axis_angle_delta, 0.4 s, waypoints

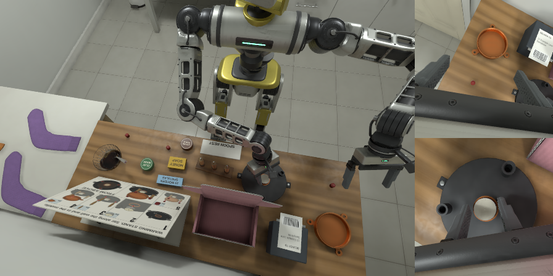R 453 138 41, 33 29 -90, 66 -75 0, 46. L 455 407 219, 56 13 -82, 22 -97 0, 110. Base. Camera 675 0 889, -38 -14 -91, -21 98 -6

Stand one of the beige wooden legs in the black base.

right position: 0.1 -5.1 5.0; rotation: 0.31 -0.47 -0.83 6.5
left position: 0.1 0.0 -0.1
base: 0.0 0.0 0.0
